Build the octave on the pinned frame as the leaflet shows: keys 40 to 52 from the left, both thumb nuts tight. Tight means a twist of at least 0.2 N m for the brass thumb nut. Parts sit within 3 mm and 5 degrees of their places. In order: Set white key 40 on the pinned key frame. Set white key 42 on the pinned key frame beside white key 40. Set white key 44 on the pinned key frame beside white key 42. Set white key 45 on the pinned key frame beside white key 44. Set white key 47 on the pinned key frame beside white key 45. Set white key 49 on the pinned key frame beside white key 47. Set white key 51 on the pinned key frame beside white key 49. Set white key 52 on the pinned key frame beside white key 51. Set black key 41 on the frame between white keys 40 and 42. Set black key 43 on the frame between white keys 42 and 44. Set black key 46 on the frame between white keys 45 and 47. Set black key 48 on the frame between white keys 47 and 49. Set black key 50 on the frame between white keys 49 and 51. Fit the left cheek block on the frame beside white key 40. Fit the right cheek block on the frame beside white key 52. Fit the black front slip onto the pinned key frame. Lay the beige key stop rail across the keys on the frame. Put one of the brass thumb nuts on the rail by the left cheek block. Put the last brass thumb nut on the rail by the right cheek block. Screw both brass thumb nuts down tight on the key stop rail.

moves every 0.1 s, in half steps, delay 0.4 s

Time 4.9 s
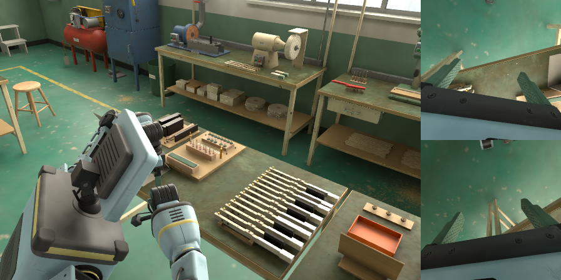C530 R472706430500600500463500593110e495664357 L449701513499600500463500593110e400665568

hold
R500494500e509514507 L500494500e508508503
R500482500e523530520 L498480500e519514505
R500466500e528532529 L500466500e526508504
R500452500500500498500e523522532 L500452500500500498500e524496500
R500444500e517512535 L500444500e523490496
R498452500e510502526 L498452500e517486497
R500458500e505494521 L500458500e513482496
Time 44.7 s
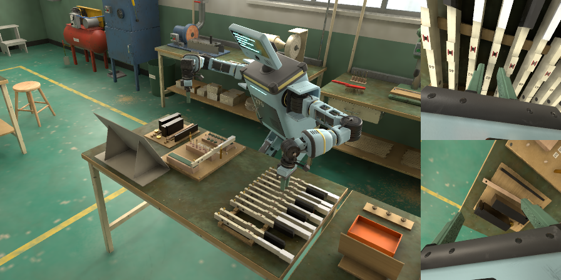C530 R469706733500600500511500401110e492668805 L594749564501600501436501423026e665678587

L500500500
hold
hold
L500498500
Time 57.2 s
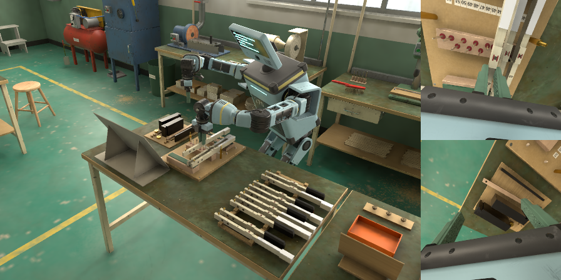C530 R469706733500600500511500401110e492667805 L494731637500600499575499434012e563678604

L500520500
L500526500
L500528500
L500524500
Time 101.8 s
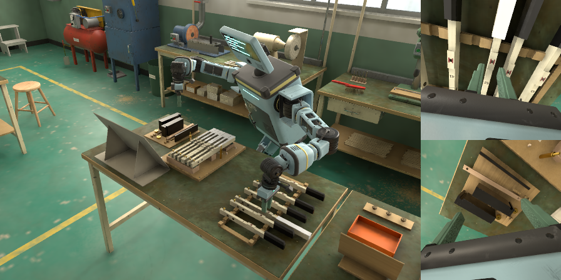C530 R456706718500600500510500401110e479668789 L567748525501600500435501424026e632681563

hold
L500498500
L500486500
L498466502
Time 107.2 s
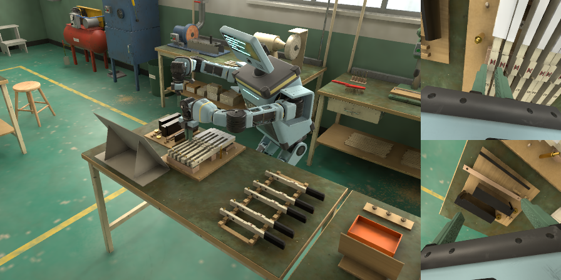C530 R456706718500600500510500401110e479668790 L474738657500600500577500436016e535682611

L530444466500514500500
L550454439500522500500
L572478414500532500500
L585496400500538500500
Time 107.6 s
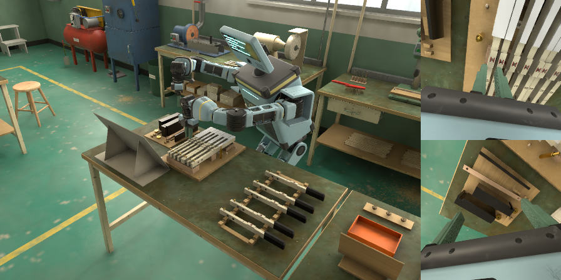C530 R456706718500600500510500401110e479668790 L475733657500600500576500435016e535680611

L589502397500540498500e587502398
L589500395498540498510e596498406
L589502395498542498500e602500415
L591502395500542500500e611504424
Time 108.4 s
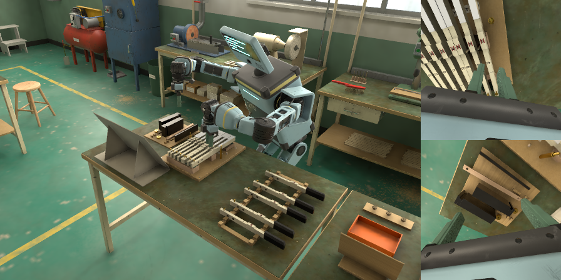C530 R456706718500600500510500401110e479668790 L506725621500600500536500407026e564676576

L589500395500540498500
L589498397498542500500
L591502397498542500500
L591504397498540498500
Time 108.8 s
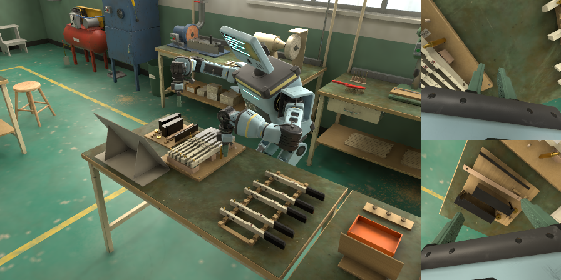C530 R456706717500600500510500401110e479668790 L524725601500600500511500401026e590677564

L589512397500540498500
L589528397500542498500
L589548395500542500500
L584562402498540500500
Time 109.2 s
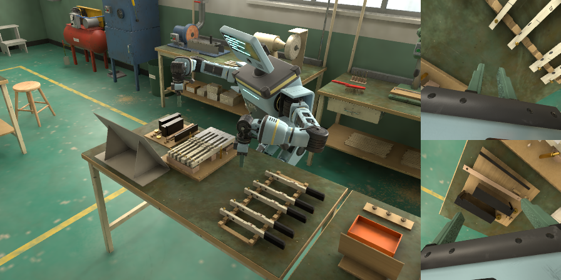C530 R456706718500600500510500401110e479668790 L546726576500600500477500403026e618677561

L576566413498534500500
L557556434498526500500
L534538461500516500500
L515520482500508500500
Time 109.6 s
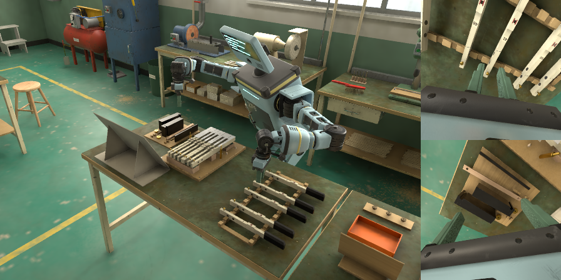C530 R456706718500600500510500401110e479668790 L563731557500600501453501412026e639678565

L503508494
L500502500
hold
hold
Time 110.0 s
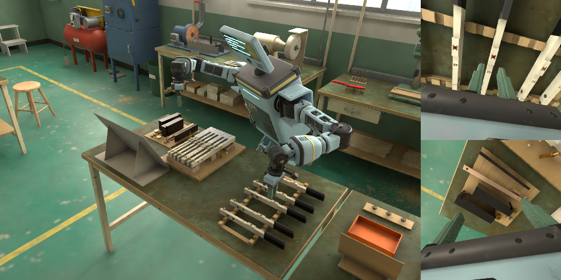C530 R456706717500600500510500401110e479668790 L575743543500600501437501423026e646677568

L500510500
L500522500
L498526500
L500524500
L500514500
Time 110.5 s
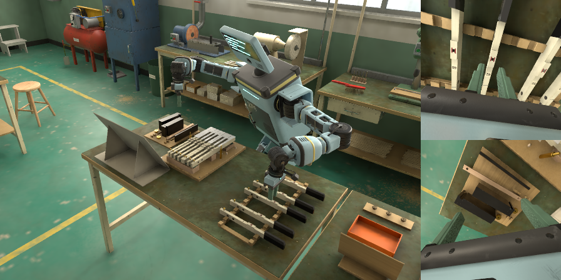C530 R456706718500600500510500401110e479667790 L576744542500600501436501423026e647677568

L500506500500500500474
hold
hold
hold
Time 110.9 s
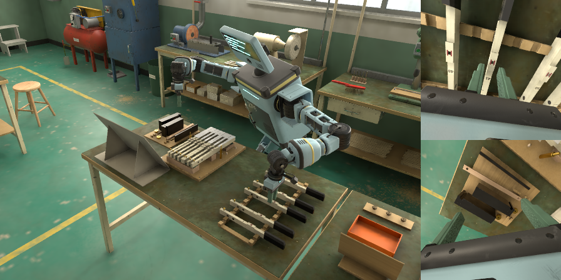C530 R456706717500600500510500401110e479667790 L576749542500600501436501423026e646678568

L500496500
L500484500
L497464504
L487432516500492500500
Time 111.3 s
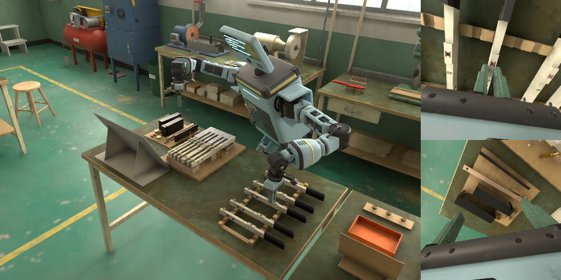C530 R456706718500600500510500401110e479667790 L576750542500600501436501423012e646678568

L472406536500482500500
L447400565500468500500
L425410589500456500500
L413438602500450500500e425500474
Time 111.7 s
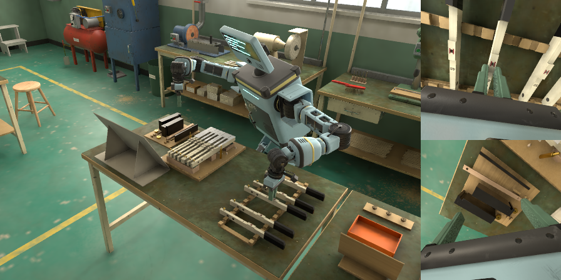C530 R456706717500600500510500401110e479668790 L576744543501600501436501423012e646677568

L411468605500448500500e411498474
L412488608502446500500e400494478
L412498610502446500500
L410498607502446500500
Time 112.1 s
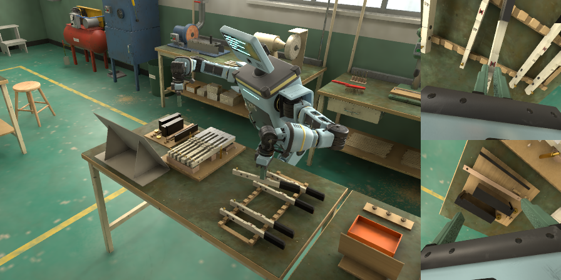C530 R456706718500600500510500401110e479667790 L563725558500600500459500409012e641677566

L410500607502446500500
L410500607502446502500e375496511
L412500610500444502500e373492521
L412500608500444500500e371492532
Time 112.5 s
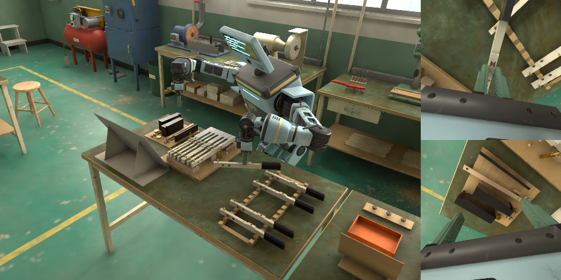C530 R456706717500600500510500401110e479668789 L544722580501600500497500400012e620676561

L412500608502446500500e376494543
L413498606502448502500
L419504601500450502500
L435514581500460500500
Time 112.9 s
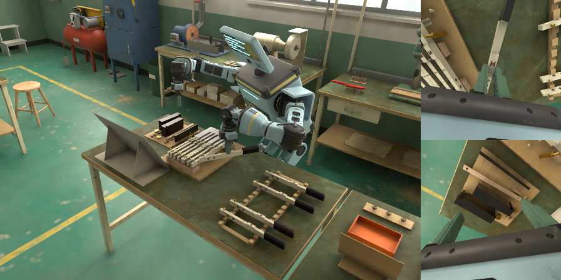C530 R456706717500600500510500401110e479668789 L525722603501600500537499407012e593676563

L455524556500472500500
L478530527500484502500
L493526509
L500514500
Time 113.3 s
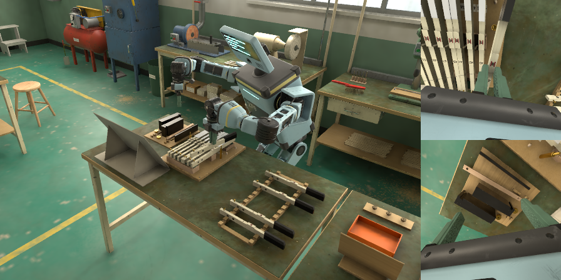C530 R456706718500600500510500401110e479667790 L507723625501600500568499427012e567675574

hold
hold
hold
L498506498500498500500
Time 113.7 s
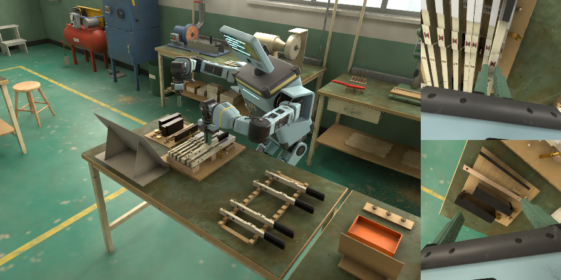C530 R456706717500600500511500401110e479667790 L502728631500600499575499434012e559678580

L498510498500494500500
L500514500
L500514500
L500520500
L500524500e500506500
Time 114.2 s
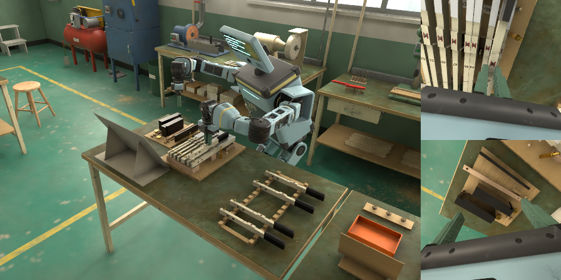C530 R456706718500600500510500401110e479667790 L502729630500600499575499434012e559678580

L500528502e500508500
L500526500e500510500
L500522500
L500516500
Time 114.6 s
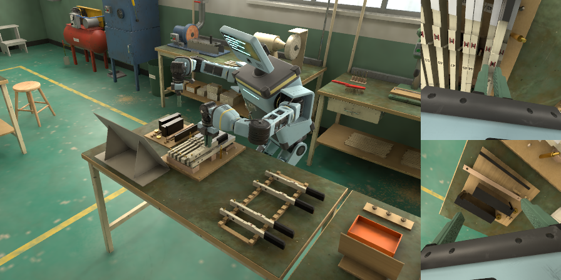C530 R456706718500600500510500401110e479667790 L502732630500600499577499436012e559680580

L500508500
hold
hold
L500500502500500500510
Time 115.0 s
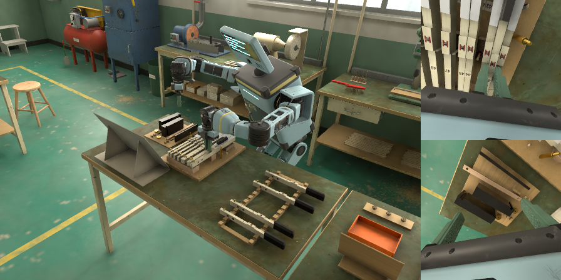C530 R456706718500600500510500401110e479668790 L502738630501600499577499436012e559682580

L500500502500500500504
hold
hold
L500496498
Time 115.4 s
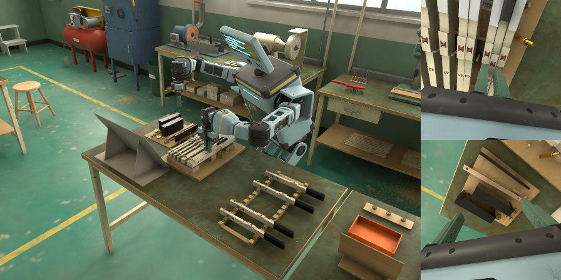C530 R456706718500600500510500401110e479668790 L502739630500600499577499436012e559683580

L501472496
L504448488500496500500
L514454464500486500500
L523476431500476500500
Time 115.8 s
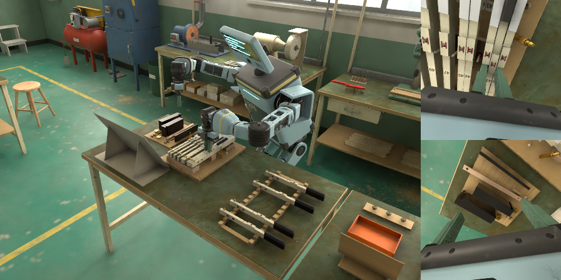C530 R456706718500600500510500401110e479668790 L502739630500600499577499436016e559683580

L535494396500464498500e575492451
L542498373500456498510e594492446
L545500365500452500500e599496451
L547500366500452500500e595500460
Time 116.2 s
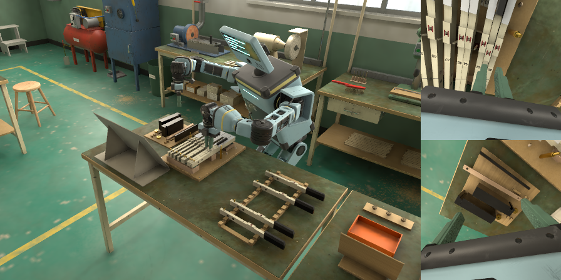C530 R456706718500600500510500401110e479668790 L504731625500600499581499441016e562679578

L545500365500452500500e590500470
L545500365500452500500e578500478
L545500365498452500500e567500484
L546500363498452500500e560498489
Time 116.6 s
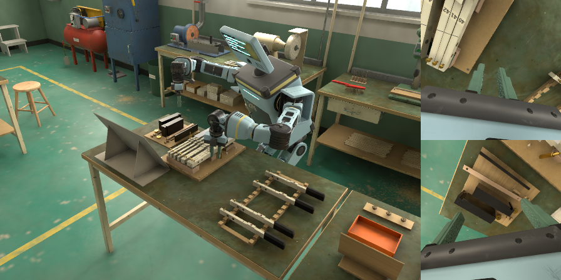C530 R456706717500600500510500401110e479668790 L512730602501600500594499466026e580678567

L545498365500452500500e550498494
L547500366500452500500e537498496
L547502366498452500500e527500496
L545504365498452500500e514500498
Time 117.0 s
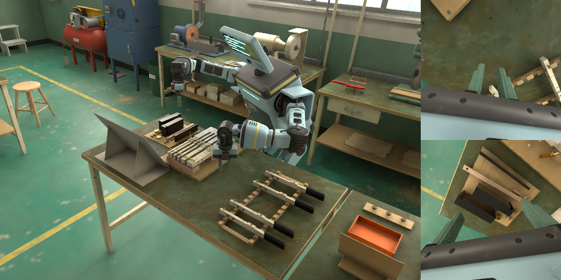C530 R456706718500600500510500401110e479668790 L523730570501600500600499506026e597678562

L545514367500452500500e500504500
L543526369500454500500e482506501
L539546383498458500500e471514504
L532556398498464500500
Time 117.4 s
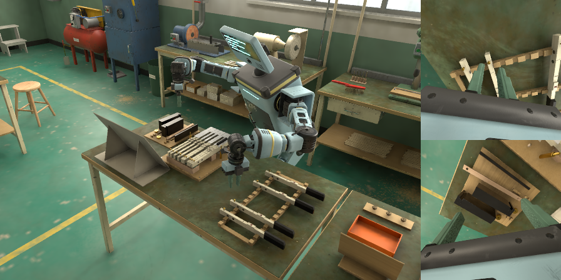C530 R456707718500600500510500401110e479668790 L533731540501600500591499541026e606678561

L524550425498472500500
L513540454498484500500
L503520478498494500500
L499508494498498500500
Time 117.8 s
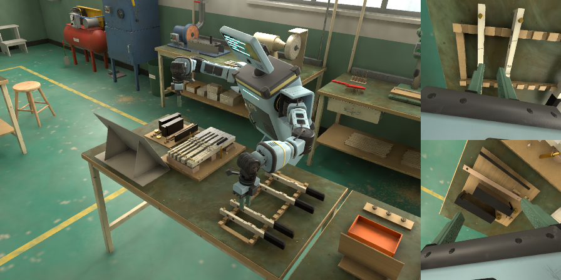C530 R456706718500600500510500401110e479668790 L542736517501600501575499566026e604680561

hold
hold
L500512500
L500522500
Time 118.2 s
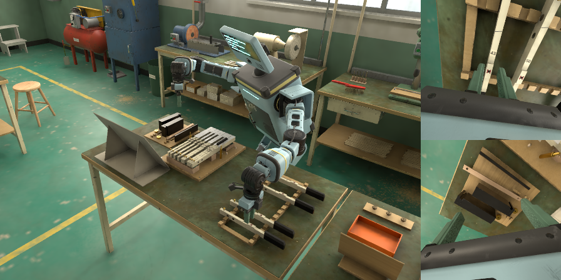C530 R456706717500600500510500401110e479668790 L546744505501600501565499576026e596683563

L500526500
L500524500
L500514500
L500506500500500500474
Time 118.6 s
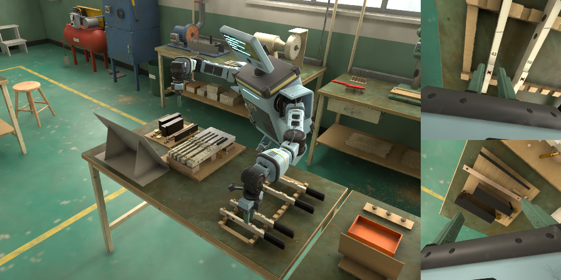C530 R456706718500600500510500401110e479667790 L546746505501600500565500576026e596683563

L500500500
hold
hold
L500496500
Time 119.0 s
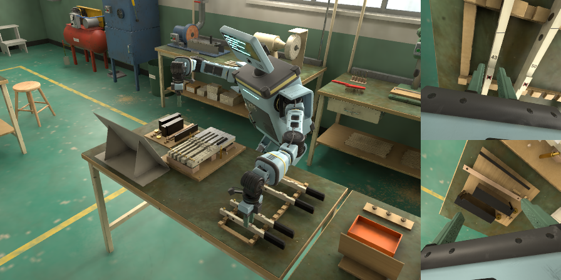C530 R456706717500600500510500401110e479668790 L546749505501600500565500576026e595686563

L500484500
L500464502500502500500
L494434515500516500500
L487408532500534500500
L479400559500562500500e538458492
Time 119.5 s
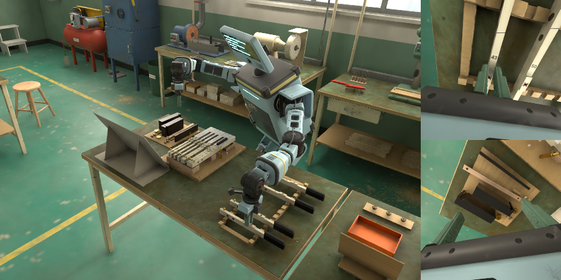C530 R456706717500600500510500401110e479668790 L546749505501600500565500576012e595686563

L471408584500586500500e539462494
L464436598500600500500e529478496
L462464601500606500500e518490499
L459486605500608500500e508498499
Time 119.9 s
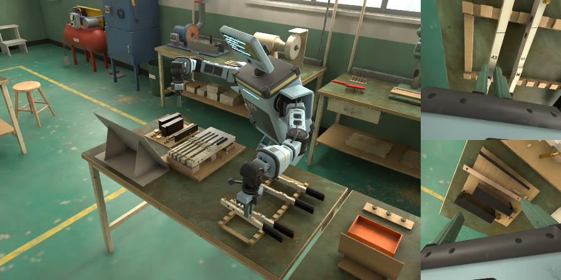C530 R456706717500600500510500401110e479667790 L545739507501600500571500571012e599680562

L459496605500608500500e498500500
L461502605500608498500e490500500
L459500605500608498500
L459500605500606498500
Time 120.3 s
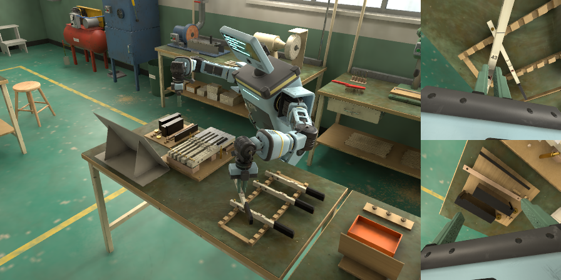C530 R456706718500600500510500401110e479668790 L537722528500600499600500504012e606675561

L459500605502606500500
L461502605502608498500e463498506
L461500605500608500500e454494509
L461500605500608500500e446498512
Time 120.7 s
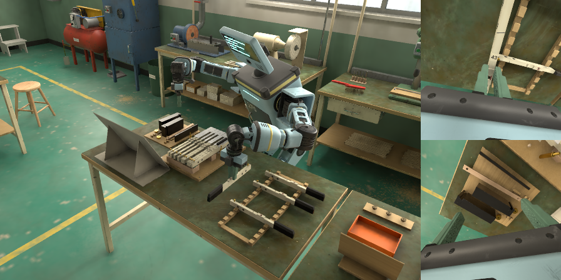C530 R456706718500600500510500401110e479668789 L529722550500600498572499430012e604675561

L461502603500606500500e439500515
L461500603500606500500e436498518
L461496605500608500500e431496524
L461498605500608500500e427500529
